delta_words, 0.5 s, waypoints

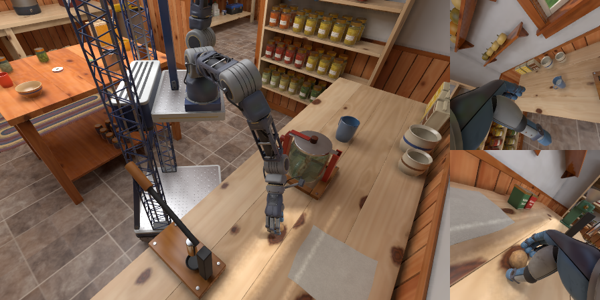R 203 750 417, 24 93 -29, -43 -17 -89, 46, tips 13 9 105, 18 68 106, 3 68 105, -10 67 102. L 292 171 1006, 0 100 0, -100 0 -7, 81, tips 13 10 103, 18 -89 104, 3 -89 105, -11 -90 102. Camera 776, 1 68 73, 100 -2 0

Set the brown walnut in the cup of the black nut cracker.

R right 1 down 3 tipaway 0 close 14t500505500i500490500m500491500r500491500 L right 0
